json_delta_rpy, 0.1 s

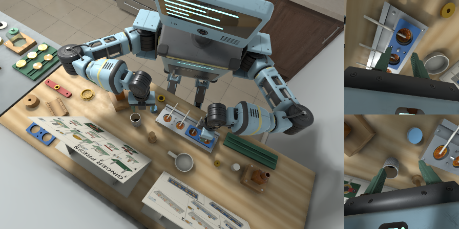R 366 -199 108, 0 0 -100, -25 97 0, 76. L 423 105 86, 0 0 -100, 99 -12 0, 46. Base. Camera 752 -49 888, -45 -1 -89, -19 98 8

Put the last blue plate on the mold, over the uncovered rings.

{"right": {"position": {"x": 5.8, "y": -12.9, "z": 0.0}, "rotation": {"roll": 0.2, "pitch": 0.1, "yaw": -8.2}}, "left": {"position": {"x": 11.5, "y": 10.4, "z": 3.1}, "rotation": {"roll": 0.0, "pitch": -0.3, "yaw": 6.9}}}
